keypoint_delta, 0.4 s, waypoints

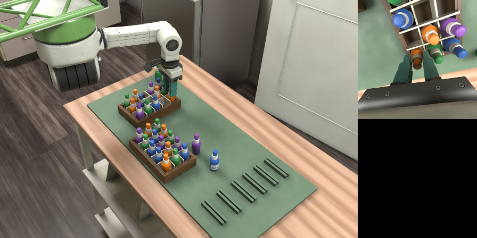R -31 896 1148, 0 100 0, -55 0 84, 26. Base. Camera 992, 0 67 74, 100 0 0

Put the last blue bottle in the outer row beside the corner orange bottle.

R501475498 B500500500
